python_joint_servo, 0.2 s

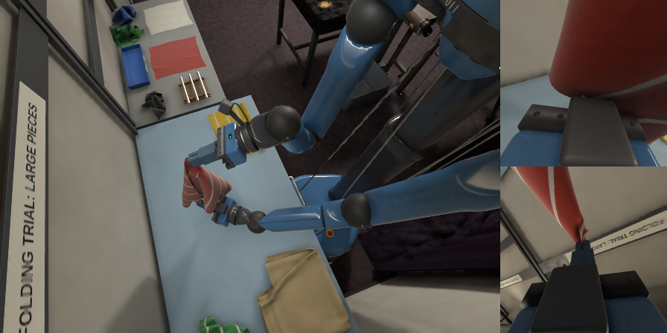R joints -19 19 135 -34 -89 -147, 587 -175 1323, 89 -29 -34, 39 87 29, 3. L joints -29 27 45 109 -22 -114, 648 -192 984, 63 -76 -17, -77 -64 0, 3. Torso joints 797. Base. Camera 580 112 1826, -17 -37 -91, -87 50 -4
right.servo_j([-0.330, 0.334, 2.360, -0.599, -1.557, -2.568])
right.gripper.move(0.003)
left.servo_j([-0.508, 0.476, 0.782, 1.897, -0.387, -1.987])
left.gripper.move(0.003)
torso.move(0.797)
base.move(0.000, 0.000, 0.000)

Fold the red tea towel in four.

right.servo_j([-0.323, 0.328, 2.379, -0.592, -1.563, -2.573])
right.gripper.move(0.002)
left.servo_j([-0.516, 0.466, 0.803, 1.877, -0.375, -1.967])
left.gripper.move(0.000)
base.move(-0.007, -0.005, -0.016)
